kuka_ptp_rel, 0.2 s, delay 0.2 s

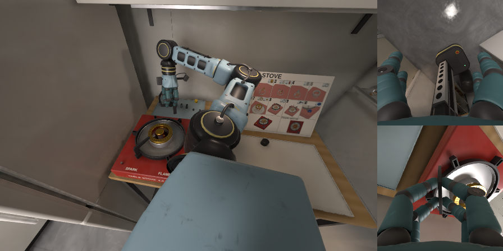R joints 100 111 -89 101 103 -104 -136, 284 -526 1014, -3 26 -97, -63 74 22, 0, tips 19 -8 130, 19 8 131, -19 9 130, -19 -8 130. L joints 77 142 -46 133 -61 109 -34, 155 458 1133, -5 7 -100, 83 -55 -8, 112, tips 19 66 131, 19 -66 131, -19 -66 131, -19 66 131. Torso joints 696. Base. Head -75 48. Camera 71 -77 1395, 18 -65 -74, -97 -26 0

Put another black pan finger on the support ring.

R: PTP_REL {A1 -0.62, A2 0.19, A3 -0.05, A4 1.15, A5 0.36, A6 -0.25, A7 -1.53}
